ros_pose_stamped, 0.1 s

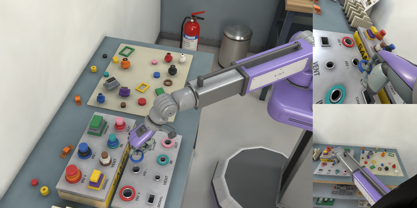R 539 559 70, -6 -6 -100, 71 70 -8, 0, tips 17 39 103, 19 55 104, 6 33 76, -8 29 69, -17 31 61. Base. Camera 230 1204 1086, 25 -64 -72, -93 -38 1
pose: {position: {x: 0.5394, y: 0.5589, z: 0.0703}, orientation: {x: -0.387, y: -0.921, z: 0.037, w: 0.014}}
gripper: {position: 0.0000}
thumb: {thumb_x: 0.0171, thumb_y: 0.0387, thumb_z: 0.1033}
index: {index_x: 0.0193, index_y: 0.0552, index_z: 0.1036}
middle: {middle_x: 0.0065, middle_y: 0.0331, middle_z: 0.0758}
ring: {ring_x: -0.0079, ring_y: 0.0293, ring_z: 0.0689}
little: {little_x: -0.0167, little_y: 0.0306, little_z: 0.0608}
base: {forward: 0.0000, left: 0.0000, turn_left: 0.000}

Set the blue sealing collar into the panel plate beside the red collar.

pose: {position: {x: 0.5303, y: 0.5841, z: 0.0558}, orientation: {x: -0.385, y: -0.922, z: 0.036, w: 0.015}}
gripper: {position: 0.0001}
thumb: {thumb_x: 0.0174, thumb_y: 0.0411, thumb_z: 0.1017}
index: {index_x: 0.0203, index_y: 0.0512, index_z: 0.1016}
middle: {middle_x: 0.0064, middle_y: 0.0330, middle_z: 0.0760}
ring: {ring_x: -0.0083, ring_y: 0.0291, ring_z: 0.0682}
little: {little_x: -0.0160, little_y: 0.0307, little_z: 0.0614}
base: {forward: -0.0001, left: 0.0000, turn_left: 0.000}
